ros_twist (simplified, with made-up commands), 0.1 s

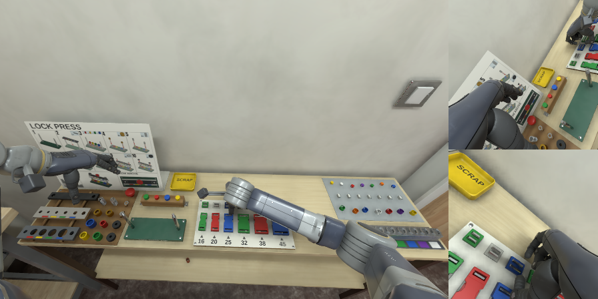R 490 -2 826, -10 0 -99, 99 3 -10, 19, tips 17 23 106, 17 70 107, 7 44 69, -10 41 61, -21 39 54. L 408 367 1044, 0 0 -100, -87 50 0, 96, tips 15 12 123, 21 -106 124, 4 -106 125, -13 -107 122, -28 -104 102. Base. Camera 115 6 1481, 71 3 -70, 5 -100 0

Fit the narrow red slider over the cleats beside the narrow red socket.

right_twist: {linear: {x: -0.055, y: -0.160, z: 0.058}, angular: {x: 0.00, y: -0.05, z: 0.00}}
right_gripper: {position: 0.019}
right_thumb: {thumb_x: 0.000, thumb_y: 0.000, thumb_z: 0.000}
right_index: {index_x: 0.000, index_y: 0.000, index_z: 0.000}
right_middle: {middle_x: 0.000, middle_y: 0.000, middle_z: 0.013}
right_ring: {ring_x: 0.001, ring_y: -0.001, ring_z: 0.013}
right_little: {little_x: 0.000, little_y: 0.000, little_z: 0.000}
left_twist: {linear: {x: 0.000, y: 0.000, z: 0.000}, angular: {x: 0.00, y: 0.00, z: 0.00}}
left_gripper: {position: 0.096}
left_thumb: {thumb_x: 0.000, thumb_y: 0.000, thumb_z: 0.000}
left_index: {index_x: 0.000, index_y: 0.000, index_z: 0.000}
left_middle: {middle_x: 0.000, middle_y: 0.000, middle_z: 0.000}
left_ring: {ring_x: 0.000, ring_y: 0.000, ring_z: 0.000}
left_little: {little_x: 0.000, little_y: 0.000, little_z: 0.000}
cmd_vel: {linear: {x: 0.000, y: 0.000}, angular: {z: 0.00}}
